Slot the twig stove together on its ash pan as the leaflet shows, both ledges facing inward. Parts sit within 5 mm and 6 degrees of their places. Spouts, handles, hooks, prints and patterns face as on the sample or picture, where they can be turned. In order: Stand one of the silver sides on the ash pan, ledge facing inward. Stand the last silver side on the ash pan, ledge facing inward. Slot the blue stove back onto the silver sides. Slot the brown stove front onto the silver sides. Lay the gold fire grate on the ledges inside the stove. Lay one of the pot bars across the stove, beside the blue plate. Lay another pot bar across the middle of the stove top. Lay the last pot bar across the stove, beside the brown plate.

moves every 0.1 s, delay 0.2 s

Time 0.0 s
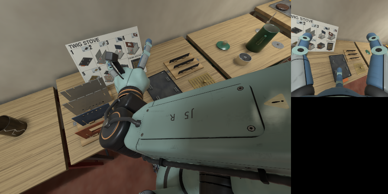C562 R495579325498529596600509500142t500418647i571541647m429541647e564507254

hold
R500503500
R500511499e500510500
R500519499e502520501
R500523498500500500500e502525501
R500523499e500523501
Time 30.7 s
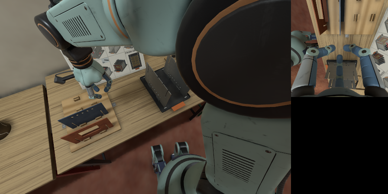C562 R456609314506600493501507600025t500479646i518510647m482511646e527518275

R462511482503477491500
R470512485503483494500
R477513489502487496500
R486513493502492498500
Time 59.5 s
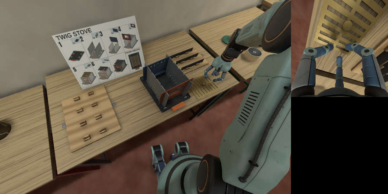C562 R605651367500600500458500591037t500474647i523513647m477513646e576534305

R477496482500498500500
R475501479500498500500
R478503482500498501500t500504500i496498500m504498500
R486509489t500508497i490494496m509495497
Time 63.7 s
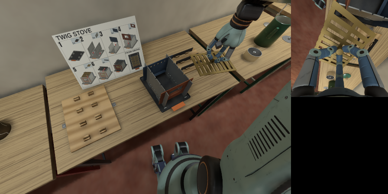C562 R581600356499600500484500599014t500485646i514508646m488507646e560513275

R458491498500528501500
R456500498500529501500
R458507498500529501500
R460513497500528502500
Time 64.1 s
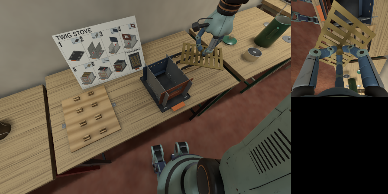C562 R563591355500600501527499596014t500485646i514508646m488507646e556511270

R462518498500528502500i463478466m535482469
R466521498500526501500
R471523499500523501500
R477524499500519501500
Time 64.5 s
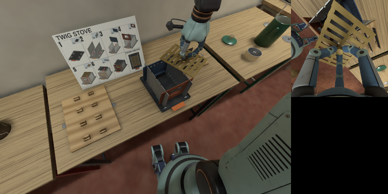C562 R547596354499600501561500579014t500485646i514508646m488507646e554511270

R482523499500514501500
R488522499500508500500
R494518499500504500500
R498511499
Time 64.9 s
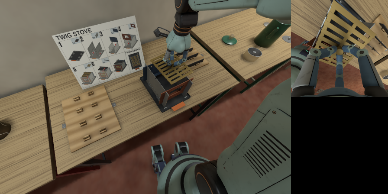C562 R534608354499600501584500554014t500485646i514508646m488507646e552512274

R500505500
hold
hold
hold
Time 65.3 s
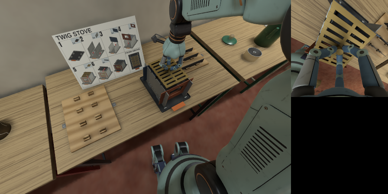C562 R533614354499600501586500551014t500485646i514508646m488507646e551513276

hold
R500501499501500500500
R500504498502500500500
R500506498
R500507500
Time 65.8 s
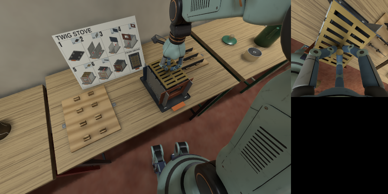C562 R533615353499600502586500551014t500485646i514508646m488507646e551513276

R501509500
R501510500i462479466
R500515500
R500521500
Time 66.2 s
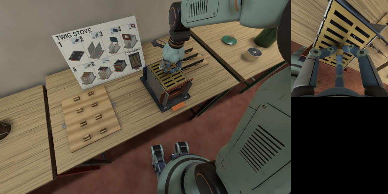C562 R533619353499600503586499551014t500485646i514508646m488507646e551514277

R500524499
R500524500
R500524500
R501523499
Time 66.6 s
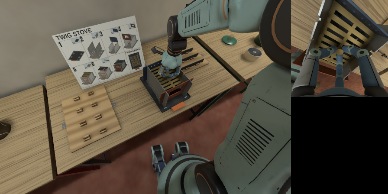C562 R533629353499600503586499551014t500485646i513509646m488507646e550516281

R501519499m536483469
R500514500
R500509500
R500506499
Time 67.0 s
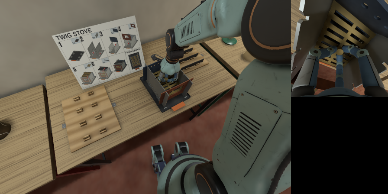C562 R533638353499600503586499551014t500485646i514509646m488507646e549519286

R500503499
hold
R500499500
hold
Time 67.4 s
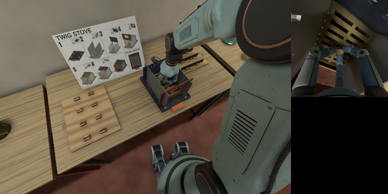C562 R533642353499600503586499551014t500485646i514509646m488508646e548520288

R500500500t500523486i469483476m528486479
Rt500508496i488493494m511495495
Rt500499500i501500500m499500500
Rt500497500i502501500m498501500
R500501500t500495500i504502500m496502500
Rt500493500i505503500m493504500
Rt500495501i505502500
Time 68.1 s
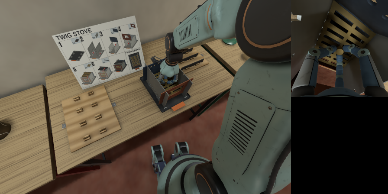C562 R533642353499600503586499551019t500482646i516510647m486508647e548520288

Ri503501500m496502500
Ri501500500m499500500
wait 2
R500494500
R500486500
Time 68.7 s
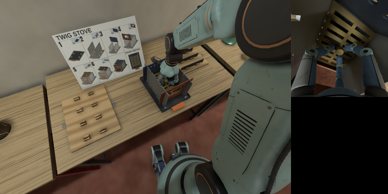C562 R533642353499600503586499551032t500476647i521512647m479512647e548520289

R500474500
R500463500
R500456499
R500453499t500501500i499499500
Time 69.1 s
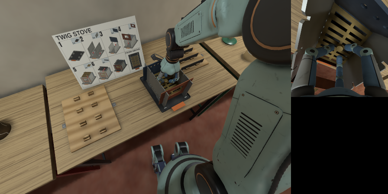C562 R533636353499600503586499551032t500476647i521512647m480512647e549518285

R500461500t500507497i491495496m508495496
R502472502499499499500t500501499i498499499m501500499
R506482506498494499500t500509497i489494495m511494495
R511490511497489498500t500515493i482490490m518490490
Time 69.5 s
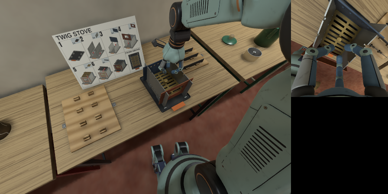C562 R533617353499600503586499551027t500478646i519511646m481511646e551513276

R516496515497485497500t500519490i478487485m523487485
R521500518496480497500t500492504i510505505m491505505
R526504523496475496500
R530508528496471494500
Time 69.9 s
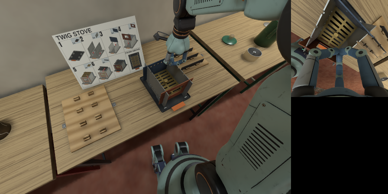C562 R536611356501600500579499561000t500490641i506503640m494503639e551514278

R534513531496469493500
R538517534496467492500
R540521535498467492500
R540524535499467491500
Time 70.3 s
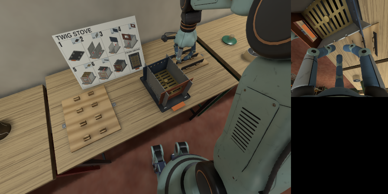C562 R549614367509600496549500587024t500480647i517509646m483509646e552521291

R536524532500468491500
R533524529501469492500
R527524524502473493500
R522523519503478494500
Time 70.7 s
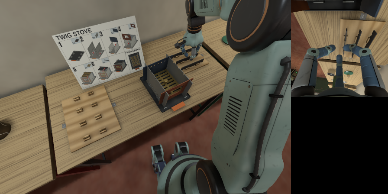C562 R568624384523597500495501600026t500479647i518510646m482510646e555530303

R517522515502483495500
R513521511502487497500
R508518507502492498500
R504513503501497499500
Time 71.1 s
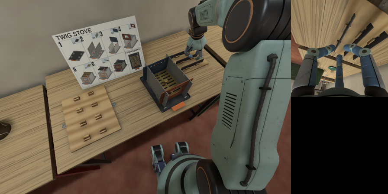C562 R579634393529595511462501592026t500479647i518510646m482510646e557535308

R501507501
hold
hold
R499506500t500504500i496498501m504498501
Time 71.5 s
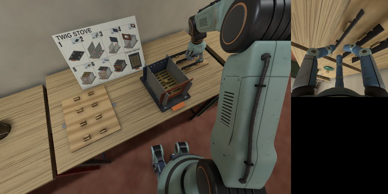C562 R581640395530594515455500589026t500479647i518510646m482510646e558538310

R499512500499499499500i496498501
R499518499t500504498i495498498m504498498
R498522499499500499500t500514494i484491491m516491491
R499520500499500500500t500501500i499500500m501500500
